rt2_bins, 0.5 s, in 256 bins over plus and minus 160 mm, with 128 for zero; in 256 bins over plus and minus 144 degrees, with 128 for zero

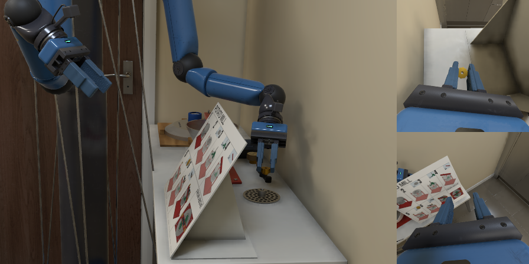R 411 -314 364, 70 33 -64, 42 -91 0, 47. L 555 111 133, 39 -61 -69, -84 -55 0, 23. Base. Camera 1234 -898 537, -65 71 -26, 73 68 4

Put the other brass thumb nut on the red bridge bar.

0 128 128 128 128 128 128 128 79 130 218 127 127 126 255 128 128 128
